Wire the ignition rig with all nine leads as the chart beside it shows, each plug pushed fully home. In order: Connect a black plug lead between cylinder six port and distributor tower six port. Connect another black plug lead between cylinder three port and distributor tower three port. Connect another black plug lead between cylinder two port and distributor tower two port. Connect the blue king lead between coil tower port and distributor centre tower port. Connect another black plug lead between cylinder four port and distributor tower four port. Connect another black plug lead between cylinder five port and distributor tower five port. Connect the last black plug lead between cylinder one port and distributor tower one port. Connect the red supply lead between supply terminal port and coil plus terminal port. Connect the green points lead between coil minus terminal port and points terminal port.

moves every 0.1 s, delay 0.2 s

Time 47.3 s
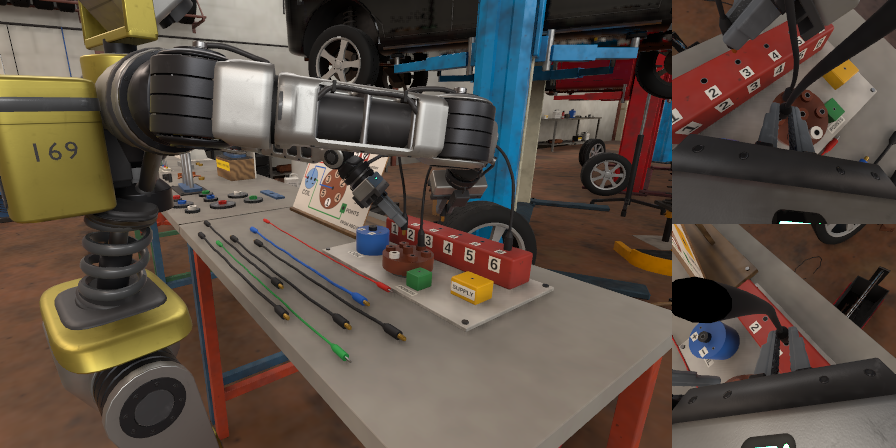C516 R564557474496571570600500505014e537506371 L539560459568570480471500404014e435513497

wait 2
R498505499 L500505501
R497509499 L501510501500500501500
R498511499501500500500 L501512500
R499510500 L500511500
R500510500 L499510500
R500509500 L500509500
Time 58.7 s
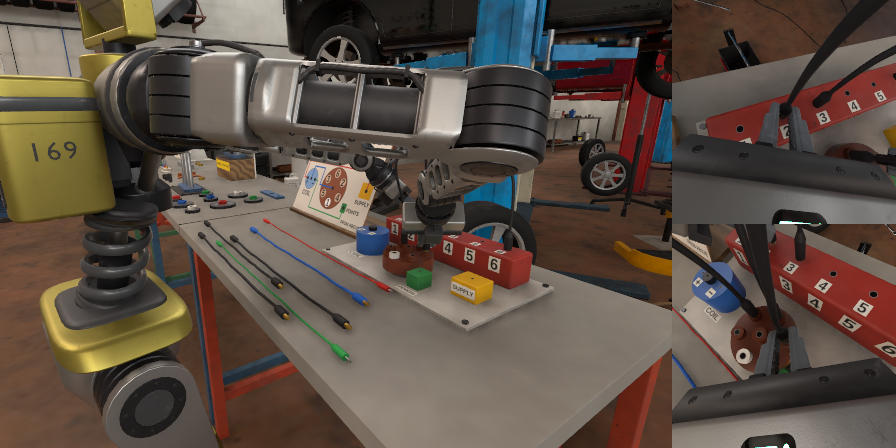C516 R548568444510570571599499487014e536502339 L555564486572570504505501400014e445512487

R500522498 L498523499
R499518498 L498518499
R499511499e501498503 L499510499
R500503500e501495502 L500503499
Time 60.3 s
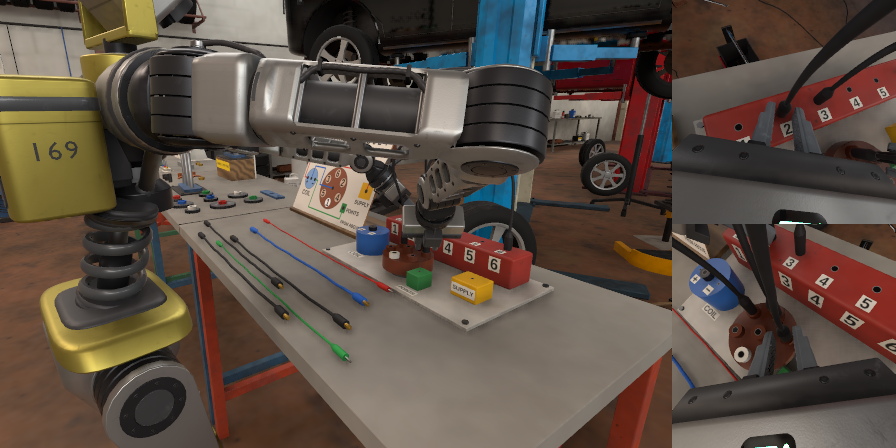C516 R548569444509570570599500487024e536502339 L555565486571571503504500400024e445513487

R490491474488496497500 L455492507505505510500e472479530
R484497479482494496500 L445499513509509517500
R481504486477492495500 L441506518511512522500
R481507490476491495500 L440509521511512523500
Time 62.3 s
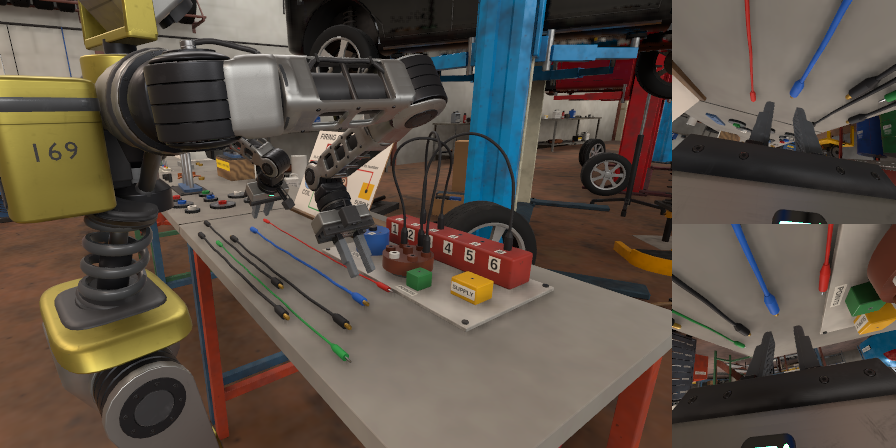C516 R512573417535577446586497551027e528493396 L443573528466577555419506442027e402492513

R499505499499499500500 L496504501e498507500
L499502500
R500500500500500500500
hold
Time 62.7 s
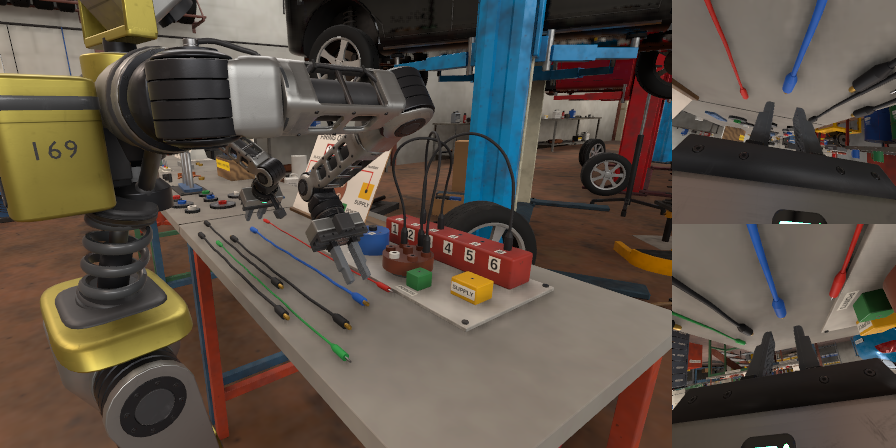C516 R510576416538571441584500554027e524496401 L437576531462571559416500446027e401495514

hold
R501508500500502500500 L500508500501500500500
R501515499500504500500 L499515500
R501518498500504500500 L499519500e503515499
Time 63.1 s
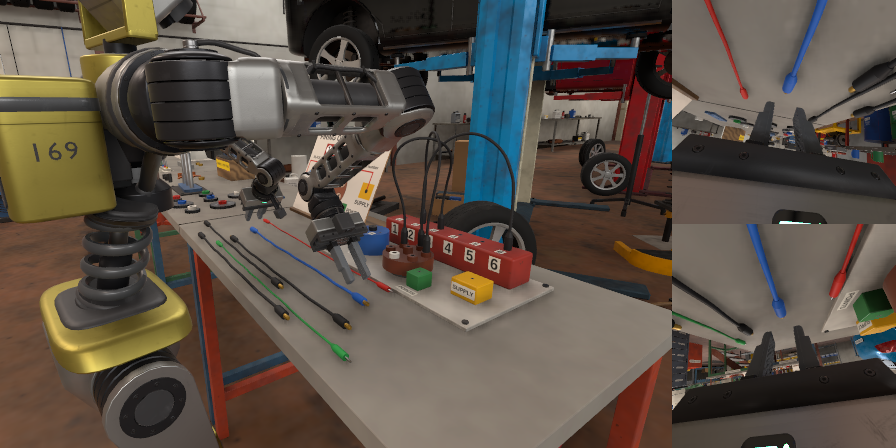C516 R510576416538571440584500554027e524496401 L437576531462571559416500446027e400495514

R500518499 L499518500e500518499
R500515500 L499515500
R500511500 L499511500
R500507500 L500507500
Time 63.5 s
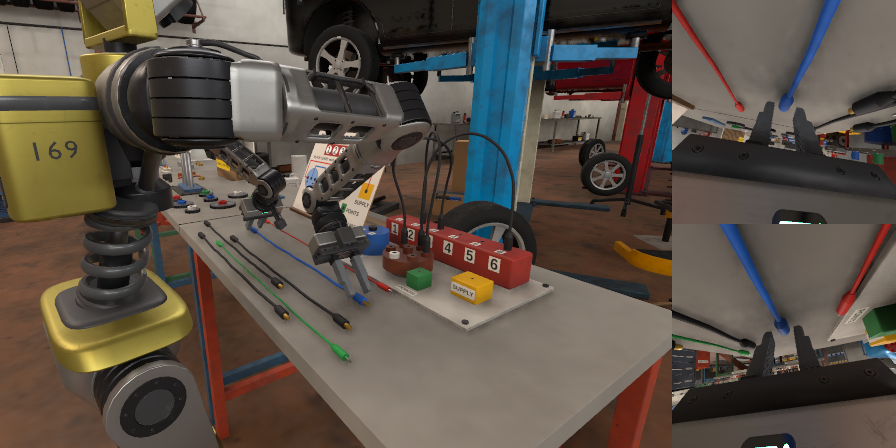C516 R511584416535571439587500550027e524501401 L436584531462570560416500446027e402501513

R500504500 L500504500
hold
hold
R500503500500501500473 L500503500499500500473
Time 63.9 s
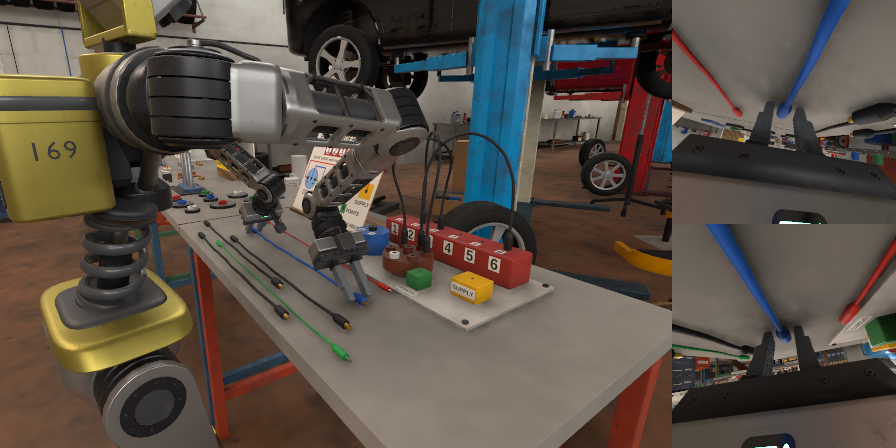C516 R511586416536570439587500550027e523504402 L436585531461570560416501446027e402503513

hold
R501503500501500500500
hold
hold
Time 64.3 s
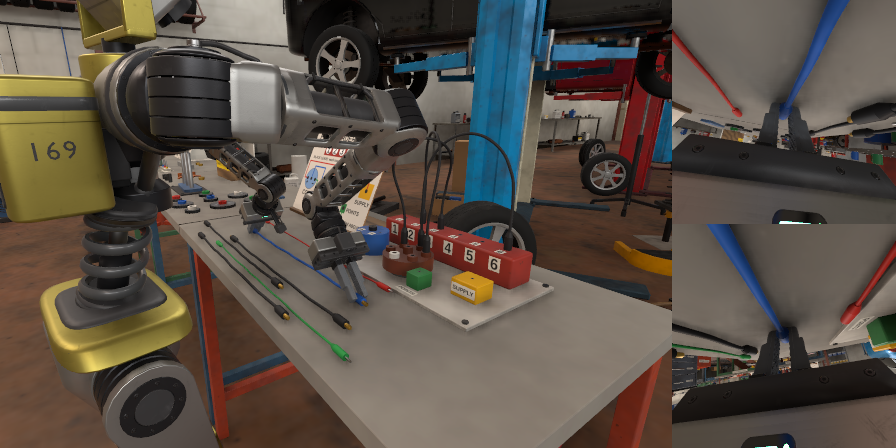C516 R510586416535570438587500549014e523504402 L436586530461570560416500445014e402503513

hold
R502498500501500500500 L501498500499500499500
R504492501504501501500 L502493499498499497500
R509483501511503503500e515477482 L507483495494497491500
R514477501518505505500e524469465 L512476489489494485500e488490501
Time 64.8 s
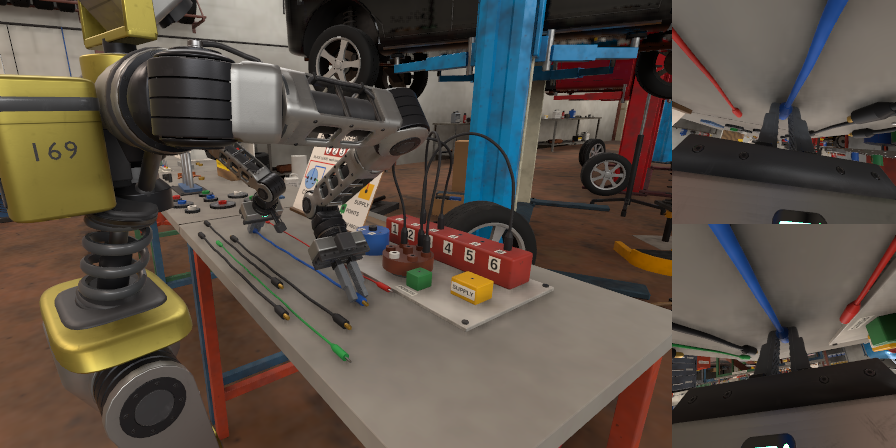C516 R511585416535571439587500550014e523504401 L436585530462571559416500445014e402503513

R520479503524508507500 L519479483484492480500e474487502
R525485504528509508500 L524485479482491477500
R528487505529510507500 L530487476482490476500
R528486506529510506500 L534486472483490476500
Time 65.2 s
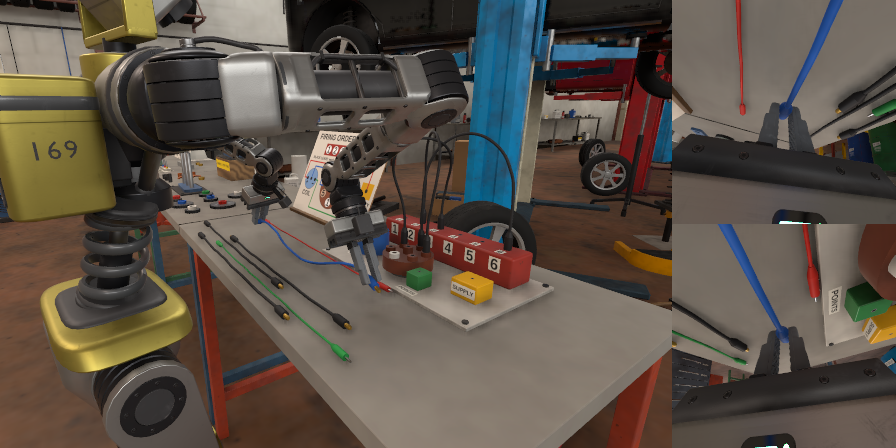C516 R518577417524589460591493540014e532493387 L442577525476588541423508437014e393498514

R526485510528510505500 L540485467484490476500
R523484514526509504500 L544484463485490477500
R517485519524509504500 L548485461486492480500e509500501
R511486523523508505500e498502473 L551486460486493481500e516501500
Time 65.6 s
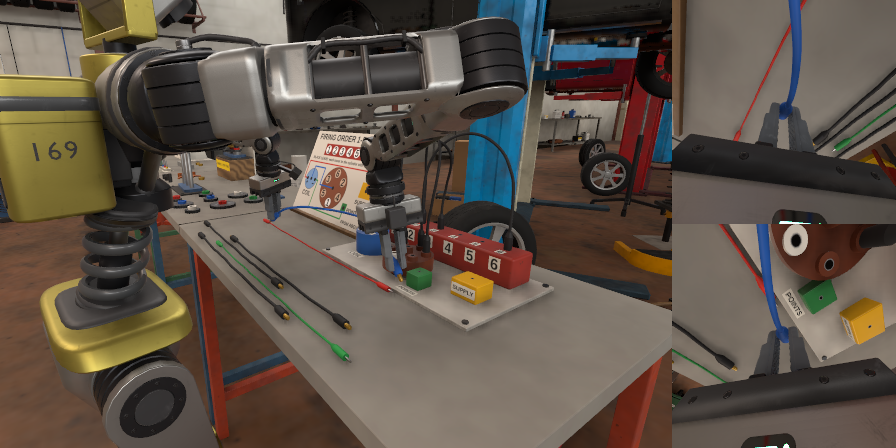C516 R529570420514599499597487521014e538489359 L458570511505599515438515423014e386497514

R508487527522507504500 L553486459486493482500e520505500
R507487529522507504500 L552487457486493482500e522508499
R506488528522507505500 L550487457486493481500e521512498
R506487527523507505500 L550486458486493481500e519513498
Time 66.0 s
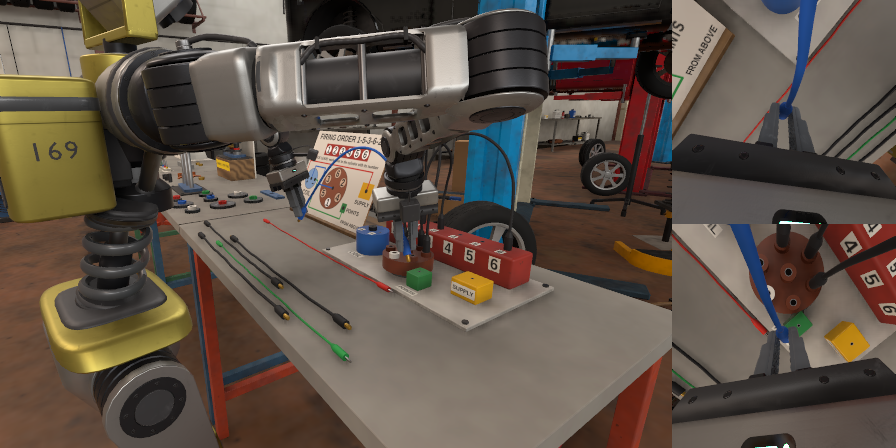C516 R534564431510595531599488505014e538490346 L480564493531595496452513413014e393498514

R506487526523507505500 L552486464486492481500e523515496
R507488525522506505500 L555488474487492481500e525517494
R506494521516504504500 L554494495490493485500e525515493
R504501516511503503500 L550500514494495490500
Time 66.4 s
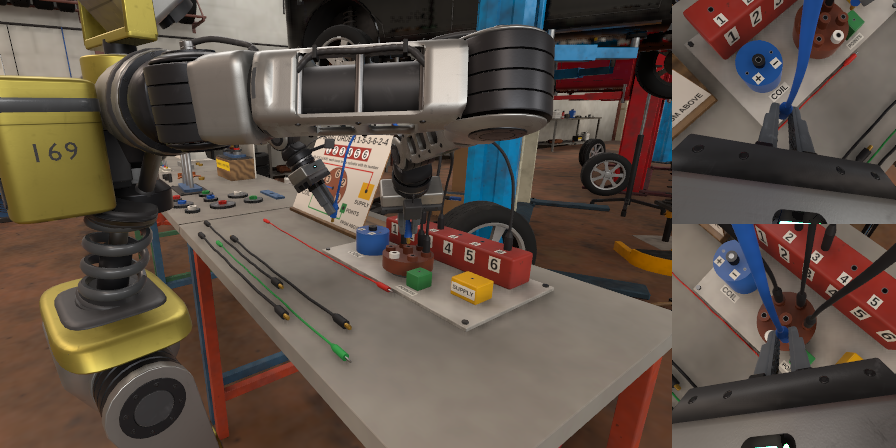C516 R538558442509580560600495492014e537494341 L502558476557581483465505407013e403503513

R502504511 L537503521497498495500
R501504505502501500500 L522504518499499498500
R501501502 L512503513
R500501501 L506502507
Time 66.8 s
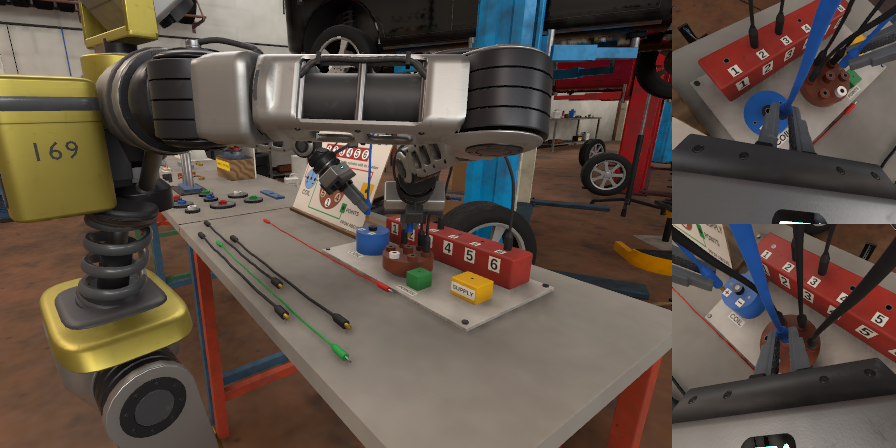C516 R539559448509571570599500488014e537498341 L520557480567571479470500405013e413509509

L502501504
hold
hold
L500501500
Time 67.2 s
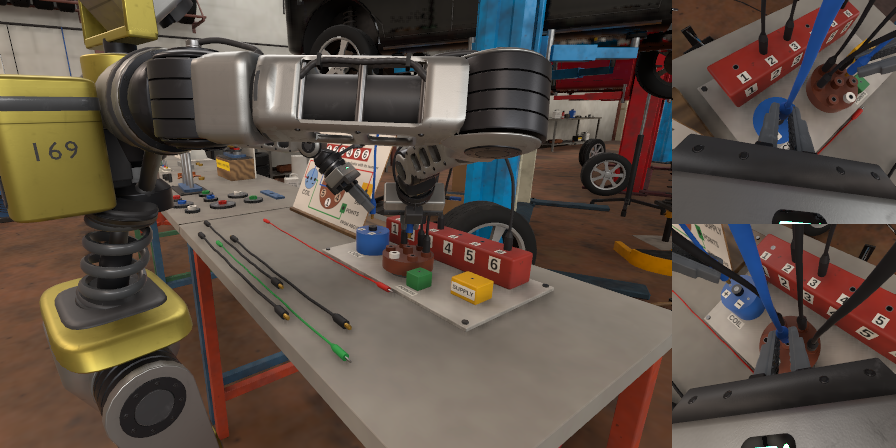C516 R539559449509571570599500487014e537498342 L523558482568571479471500404013e416510509

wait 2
R500505500500499500500 L500505501
R499510500 L500510502
R499512500 L500512502
R500510500 L500511500
R500509500 L500510500
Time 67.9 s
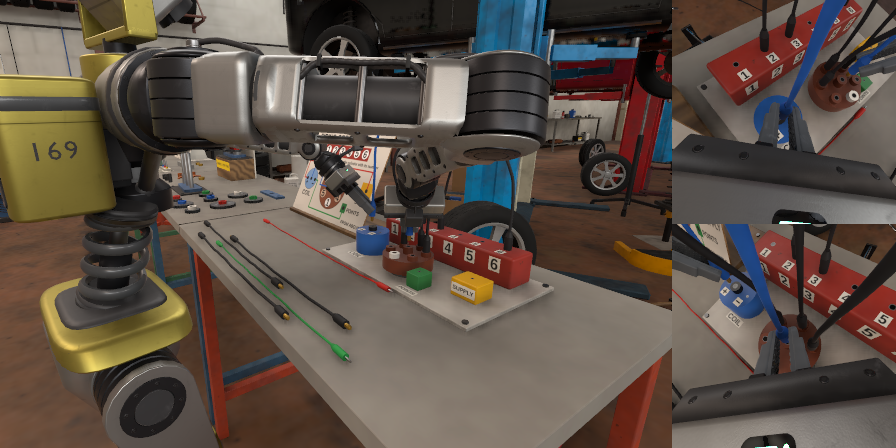C516 R539561449509571570599500488014e537499342 L523560483567571479471500404013e416511508

R500509500 L500509500
R500506500 L500507500
hold
hold
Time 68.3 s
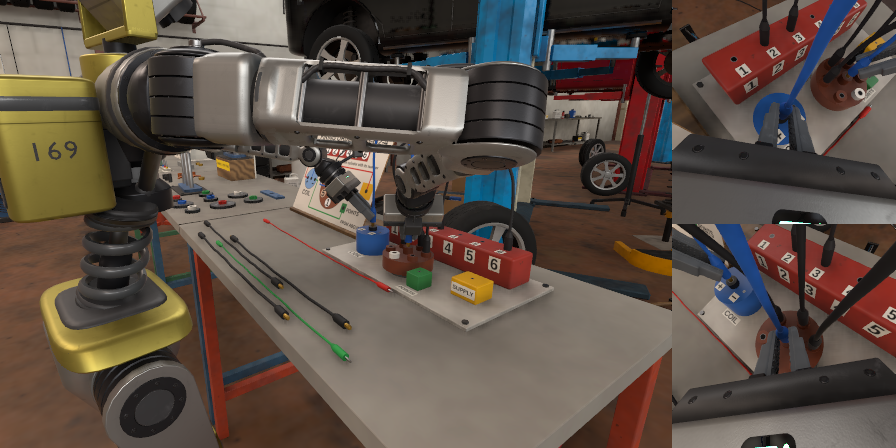C516 R539565449509570570599500488014e537501343 L523564483568570479471500404014e416513508

R500509500499500501500 L499510501
R500515500 L499515501
R500518499 L498519501
R500523499 L498523501e502506498
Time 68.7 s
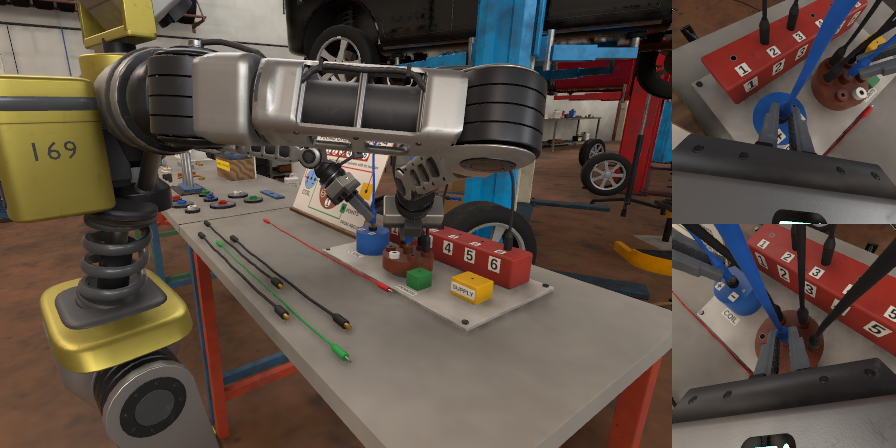C516 R539565449509570571599500488014e537502343 L523564483568570479471501404013e416514507

R500521499 L498522501e503504498
R500518499 L498518501
R500510499 L499511501
R500502500 L500503501
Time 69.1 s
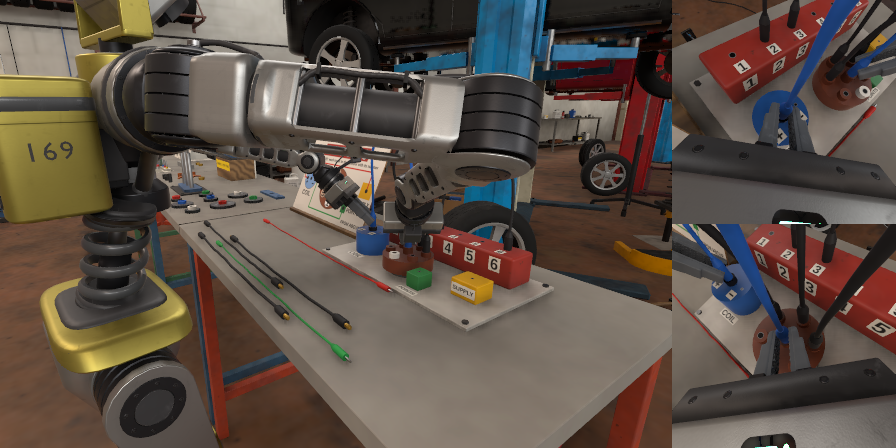C516 R539568449509568573599499488014e537504343 L523566483570568479471501404014e416515507

R500501500 L500501501
hold
hold
R500500500499500500510 L499501501500500501510
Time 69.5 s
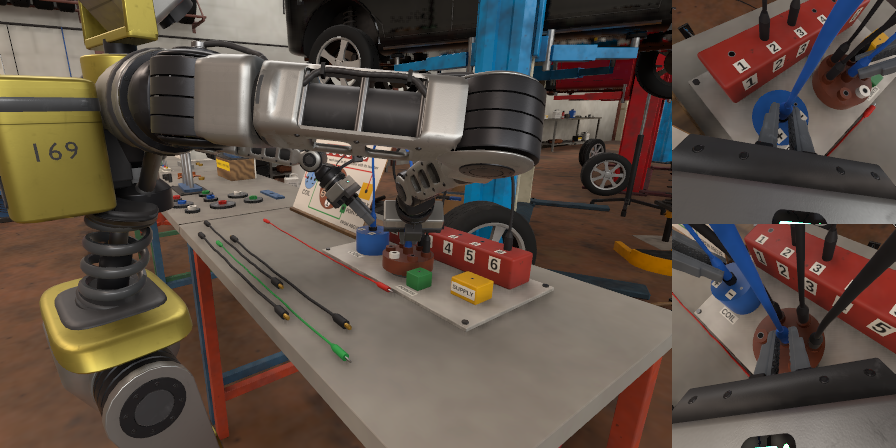C516 R539568449508570571599500488014e537503343 L523566483568570479470500405013e416514507

hold
R500500500 L500500500
hold
R500499498 L498499500
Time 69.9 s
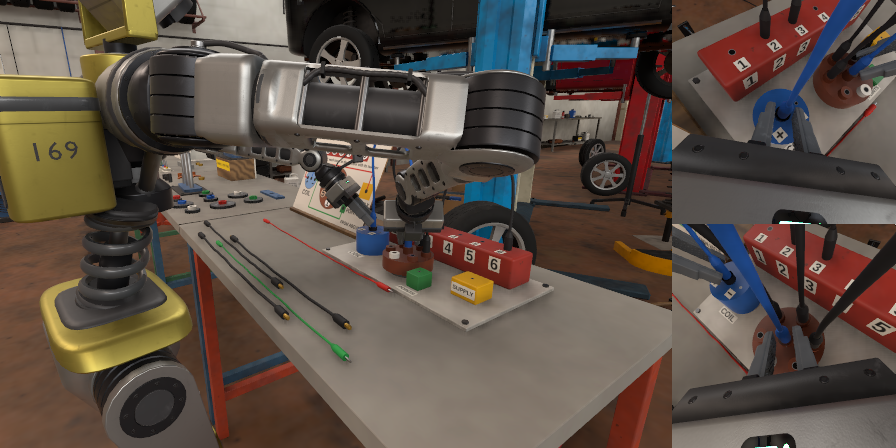C516 R539568449508571570599500488024e537503343 L523567483567571479470500404023e416514507

R499497494 L494497502
R496494484498499499500 L482493505502501502500
R492490471493498498500 L466490508505503506500
R487492465485495496500e498480485 L453493512510505513500
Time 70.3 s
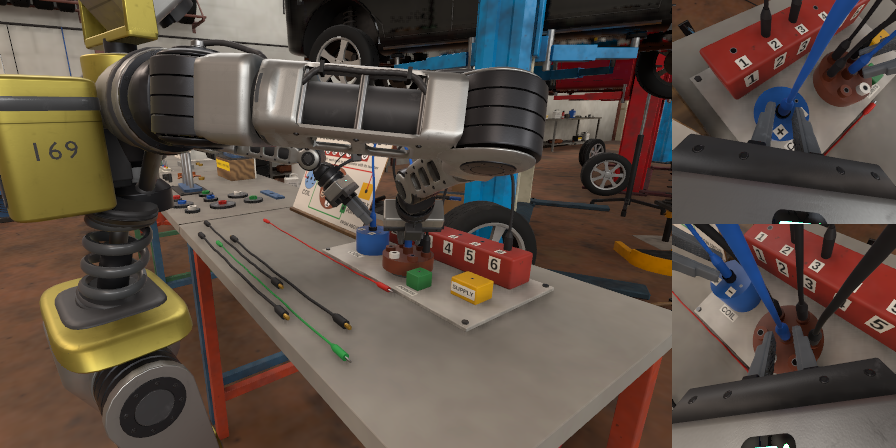C516 R539567447508571570599500488024e537502342 L521566484567571479470500405023e415513508

R480501467476492494500 L445501513515508520500e479474509
R476507470471491493500 L442508514517510524500e486475506
R474510470469490492500 L440510515518510525500e489477504
R474509469469489492503 L439510515518510526503
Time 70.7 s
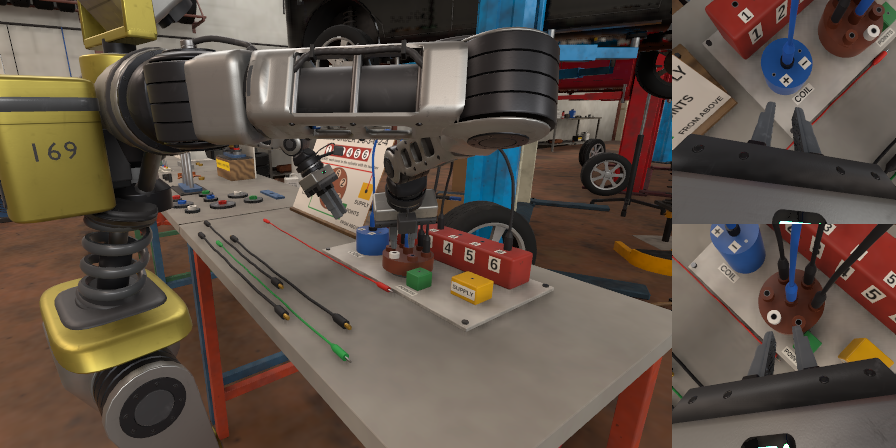C516 R532565433508586550600492498024e536495337 L500564489549587488461510408023e405505512

R474508469470489493500 L438509515518510526500
R475508469470490493500 L437508516518510526500
R475507468470490493500 L437508517518510526500
R475507469470489493500 L438508517518510526500
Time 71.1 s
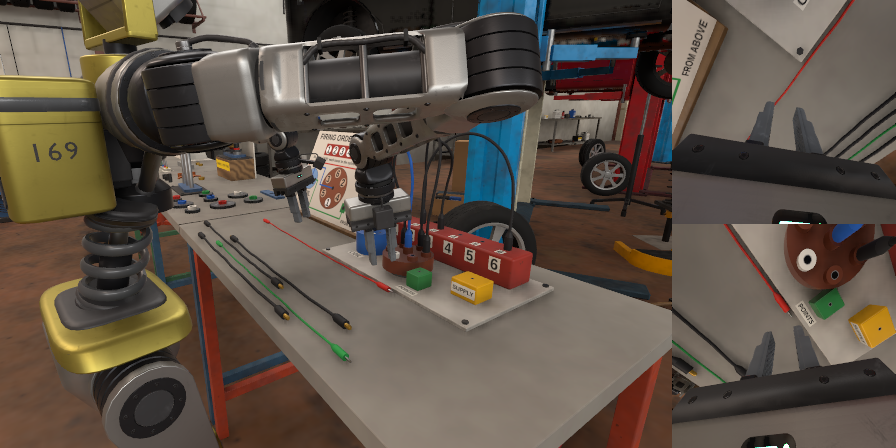C516 R521569420513599510597485519027e538490350 L474568496514599509443516419026e401497514

R475506469469489493500e492497556 L439507516518510526500e498493499
R476505470469489492500 L441506516518511526500e501495500
R478504472470489492500 L443505516517511526500e505499499
R480505476474490493500 L451506514516509524500
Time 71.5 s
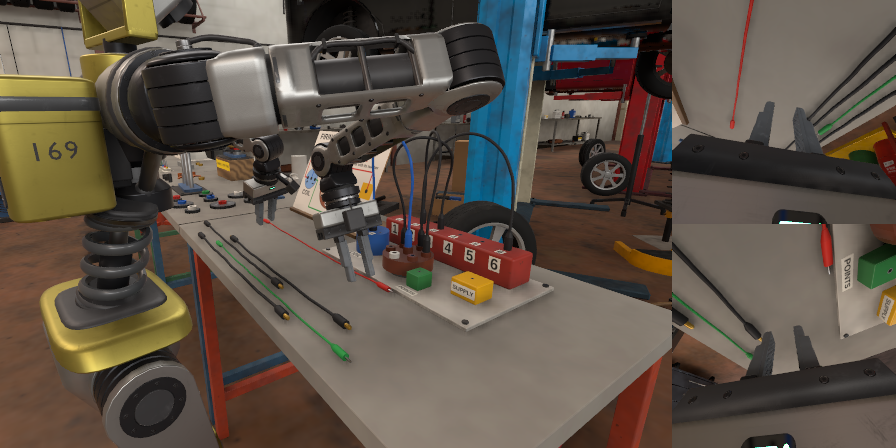C516 R510571407525592469591489540027e537488371 L448571504482592536427512433026e398494514

R485507481479493495500 L462507511513507519500
R491509488486496497500 L476509506508505512500
R496508495494498499500 L489508503504502506500
R498505498498499499500 L496505501
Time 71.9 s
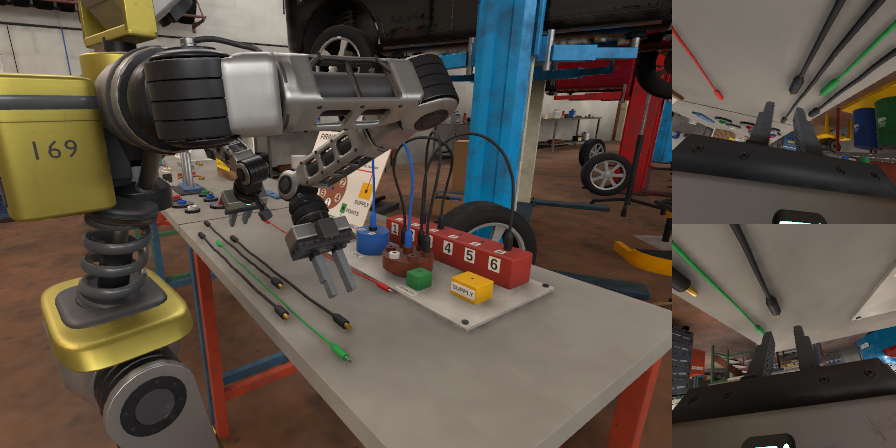C516 R502574398538573443584499554027e530494391 L429574510463573557417502444026e399495514

L499502500
hold
hold
R501508499 L500507500500500500496
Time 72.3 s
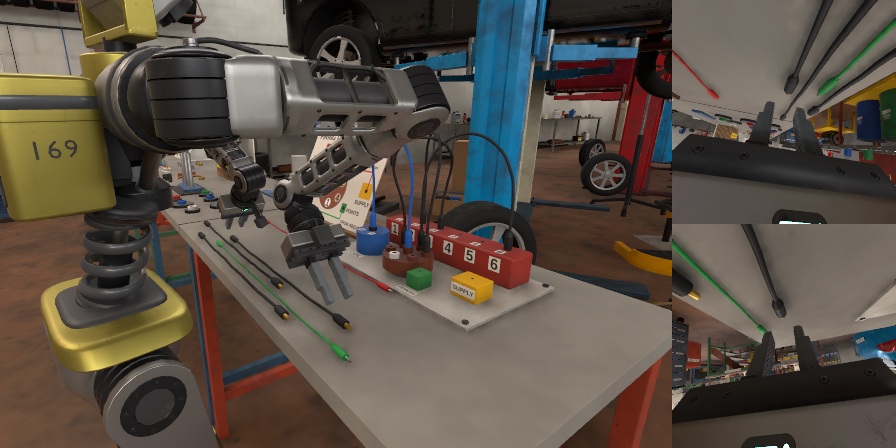C516 R501576397539570441583500555027e528497394 L427576510461571559416500445026e400497514

R502515498 L499515500
R502518499 L498519500
R501517500 L499518500
R500514500501501501500 L499514500
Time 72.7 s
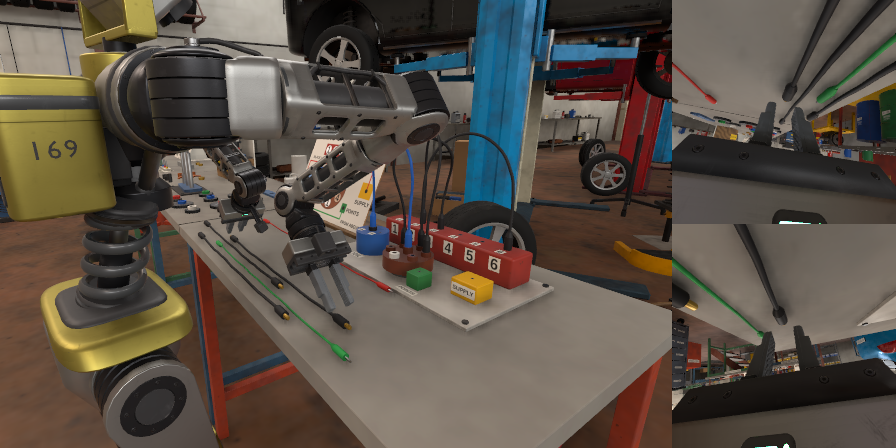C516 R502580396539571441583500555027e528499394 L427580510461570559416500445022e401499513

R500511500 L500511500
R500507500500500500500 L500507500
R499505500 L500507500
hold
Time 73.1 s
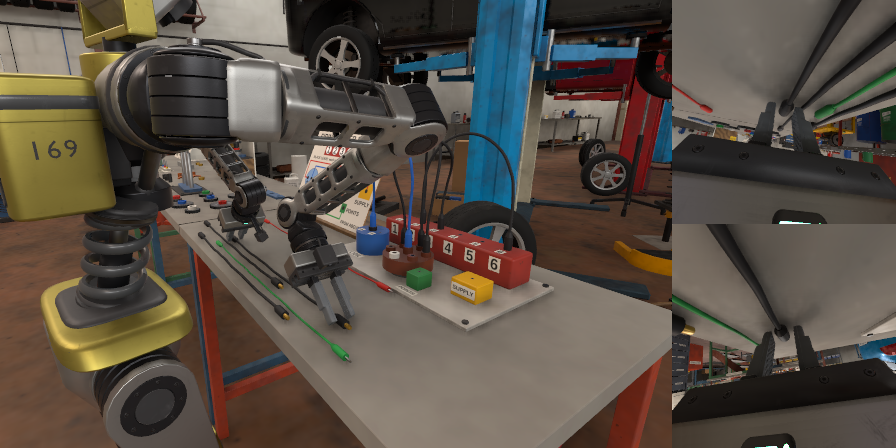C516 R502585396538571441584500554027e528503395 L427585510461570560416500445023e403502513

hold
R500503501501500500474 L500506500499500499477
hold
L501505502
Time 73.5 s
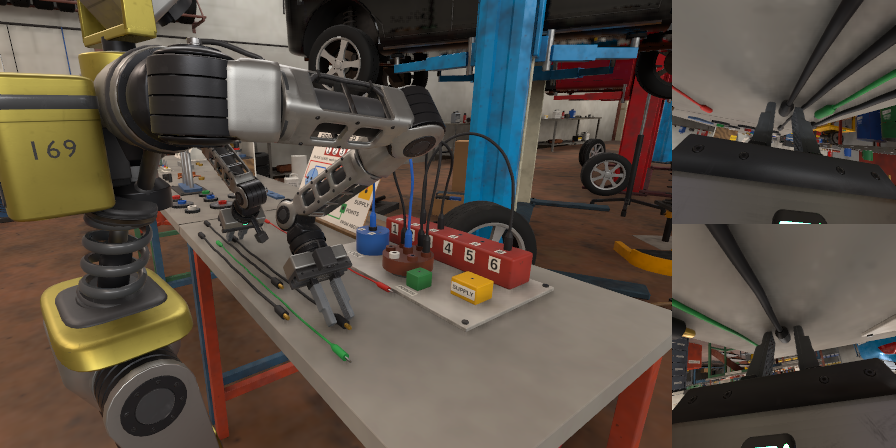C516 R502586396539570441584500555025e527504395 L427585510460569560416499445022e404503513

hold
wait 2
R502498501501501501500 L501500501498500498500
R504493501503501501500 L503495500497500496500
R513484504509503502500 L507487496494498492500
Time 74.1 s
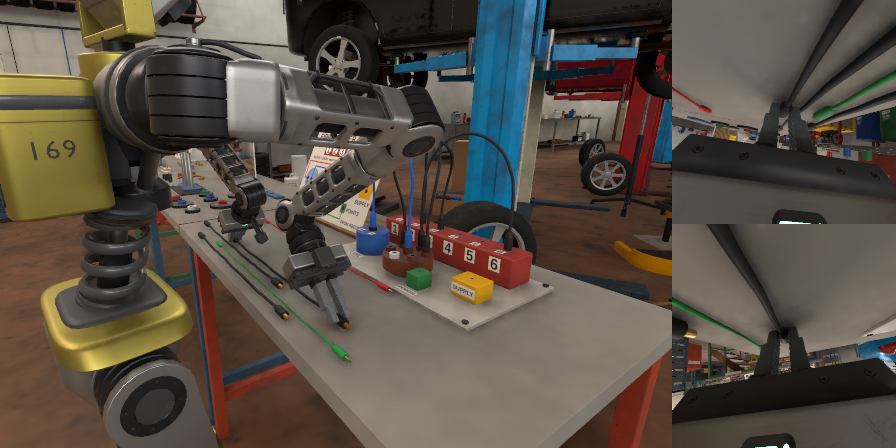C516 R501586396539571441584500555014e527504395 L427585510460569560417499445013e404503513

R523478507514506503500 L512480491492496489500
R534479511519509505500 L519483487489494485500e481484503
R542485513522510506500e518473440 L524489484486493483500
R546488515523510505500 L529492481486493482500
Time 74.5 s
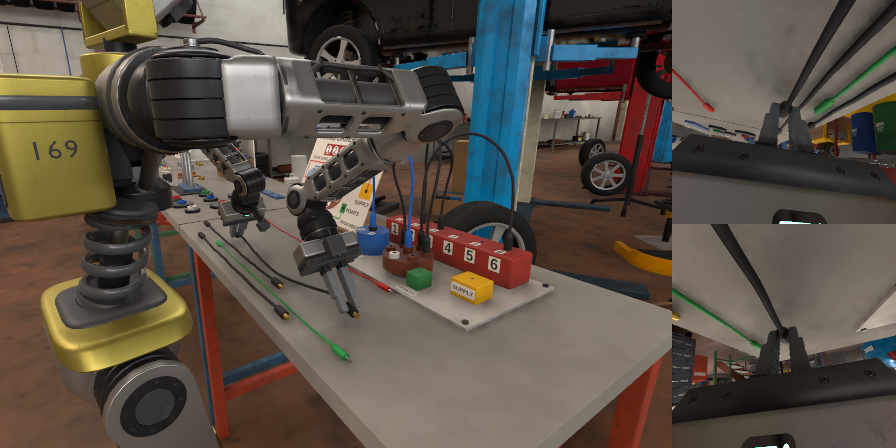C516 R505581397535577447586497552014e533496386 L429581509465576554418503443013e398499514

R547489517523510504500 L533493480486492482500
R546490519523510504500 L539493477486492481500
R546488521523511504500 L545492475487492481500
R544487522521510503500 L550490473488493482500
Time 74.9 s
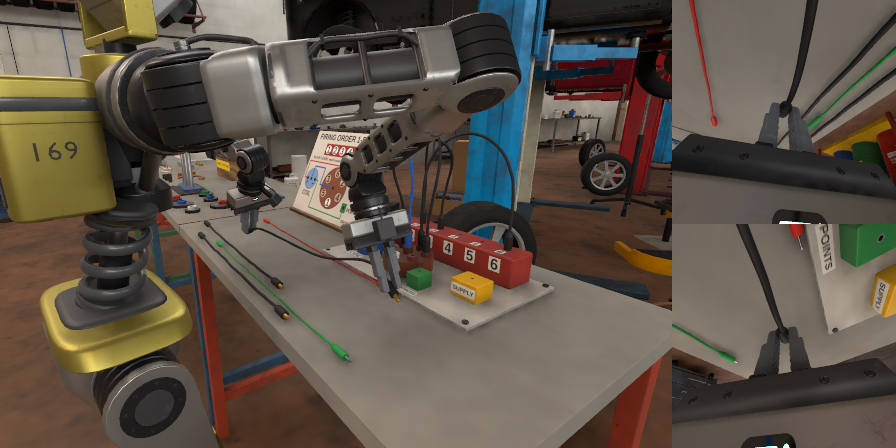C516 R526574404521594473593488533014e538487360 L441576500484593532427510432013e392496514

R540486524520509502500 L554489471489493483500e522500499
R535487526519509502500e498499487 L555489468490493485500
R531488527518508502500 L555489467491494486500
R527489528517507502500 L554490466491495486500
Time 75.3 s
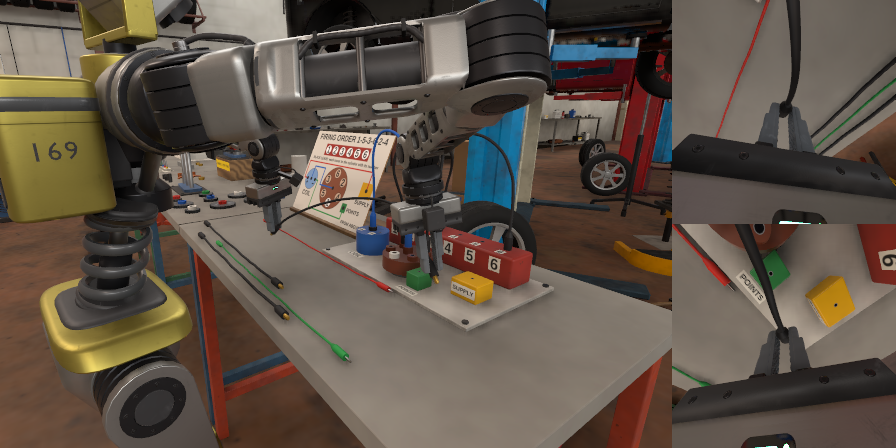C516 R545568413515599502598485514014e537488344 L462572488507599513439515422013e398497514

R524490529516507503500 L554491465490495486500
R522490531516507503500 L554491465490495486500
R519491532517507503500 L554491465491495486500e532511488
R517490533517507502500 L554491465490494486500e532510486
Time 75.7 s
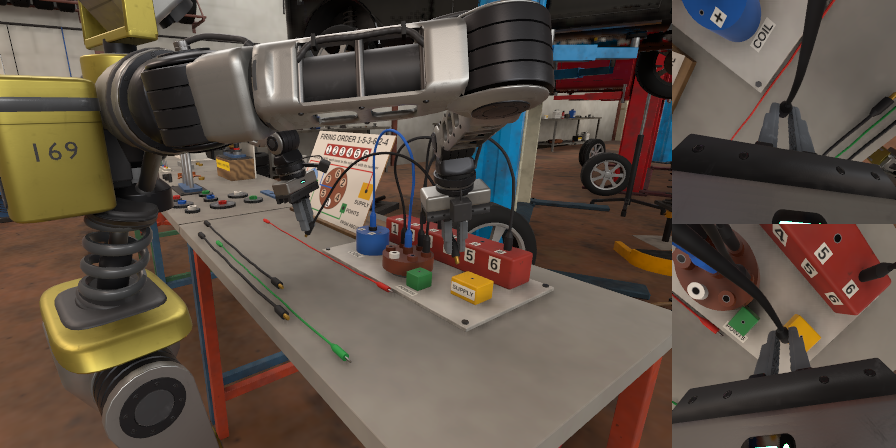C516 R556564423514596523599486501014e537489343 L483568475524597502448514416013e412500511

R515489534516507502500 L554490465490494486500e531511484
R512489535516507502500 L553490466490495486500e530514482
R511490536516508502500 L553490467490495486500e529515480
R509492536516508501500 L552491469490494486500e528515478
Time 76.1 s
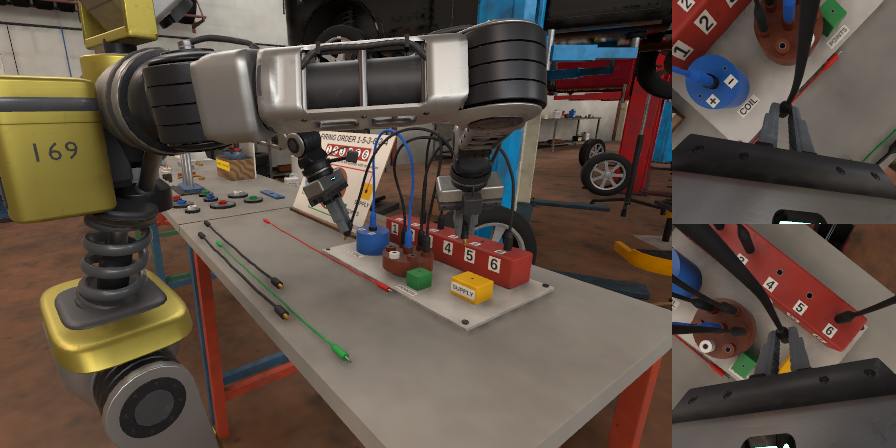C516 R565559437514589544599491487014e538492347 L506564459543590490458510410013e426504505

R508494535514507501500 L549494472491494487500
R506499528510505501500 L538499479494496490500
R505502521507503500500 L527503487496498493500
R503504512 L516504494498499496500
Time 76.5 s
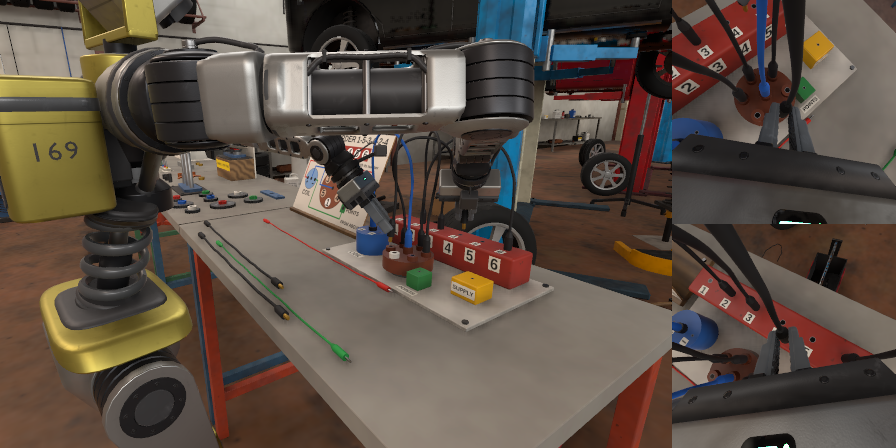C516 R570555455519575563596498473014e538495354 L531559442562576480468502405013e438511495

R501504506501501500500 L507504497
L502503499
hold
R500500500
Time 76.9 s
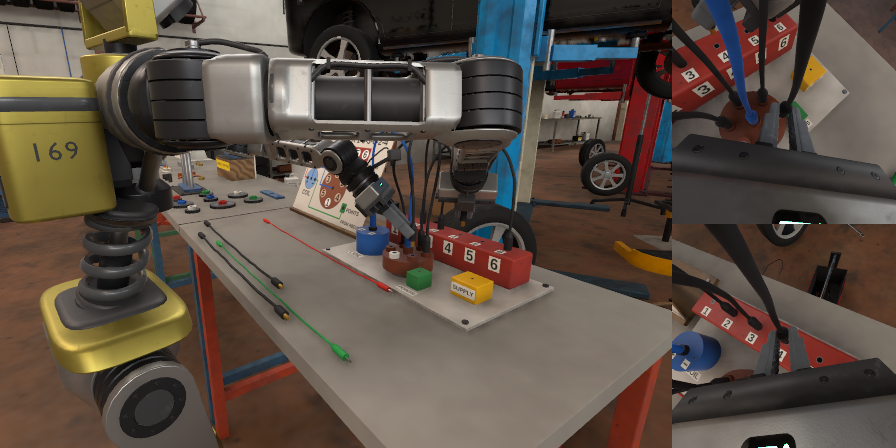C516 R572557461521571567596500471014e538498358 L539560438567571479470500405013e442515490

hold
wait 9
R499505500 L500504502500499500500
R498510500501499499500 L501508503
R499513500e500501503 L501511503
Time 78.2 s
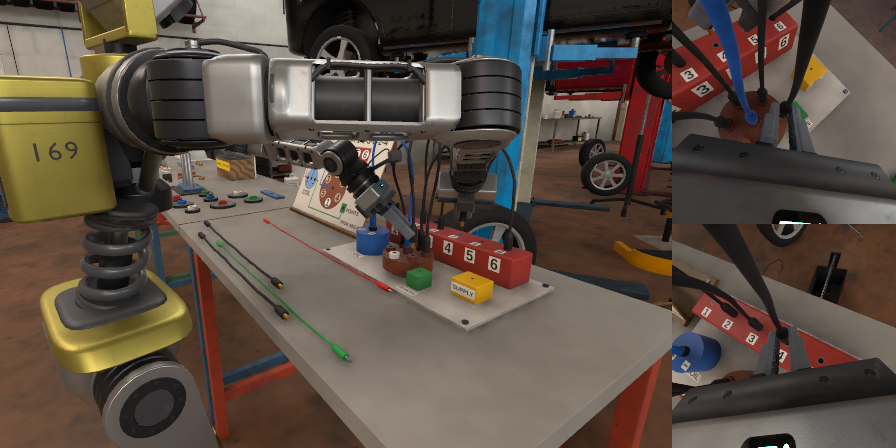C516 R572557461521571567595500470014e538498358 L539561438567571479470500405013e442515490

R500512499500500500500e500503503 L500510500
R500509500e500505503 L499510499
R499509500e500505503 L500509500
R500506500e500503502 L500506501
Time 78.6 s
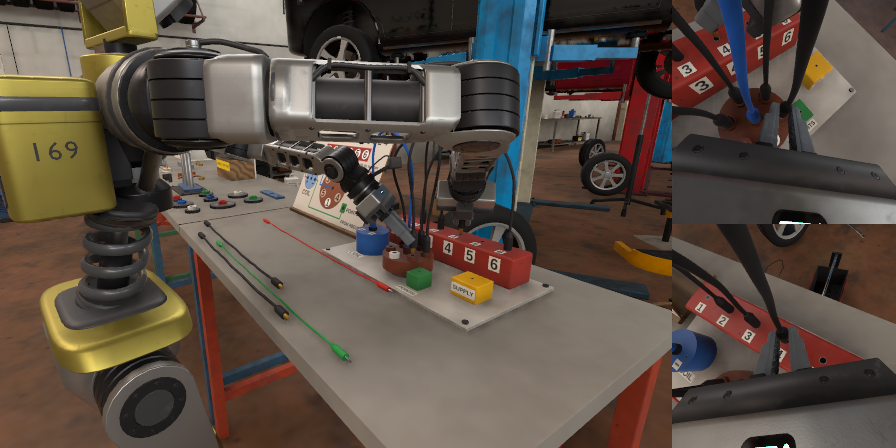C516 R572561461521570568596500471014e538499359 L539564439567571480471500404013e442517489

Re500501502
hold
hold
R500509499 L500509500
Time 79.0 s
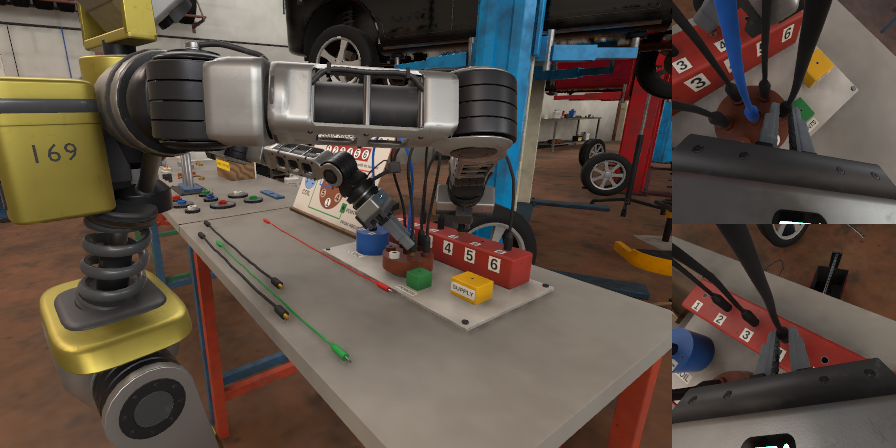C516 R571563461521570569596500471014e538500359 L539567439568570479471500404013e442518489

R500515499 L500515501
R500520499 L500519501
R500523499 L499523501
R500523499 L499522501
